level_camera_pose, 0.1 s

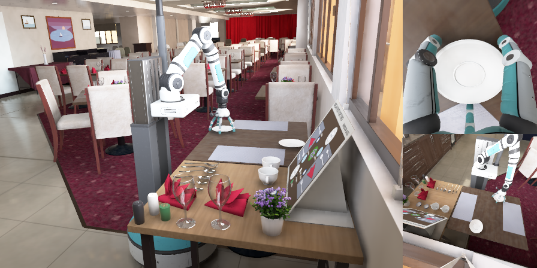R 122 639 2146, -1 100 0, 28 0 96, 158, tips 0 -89 147, 84 -28 147, 52 72 147, -52 72 147, -84 -28 147. Base. Camera 659, -1 30 95, 100 4 0
R530660786499600500528500596158t500500500i500500500m500500500r500500500l500500500 B500500500

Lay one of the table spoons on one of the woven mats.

R530657786i501500500m501500500
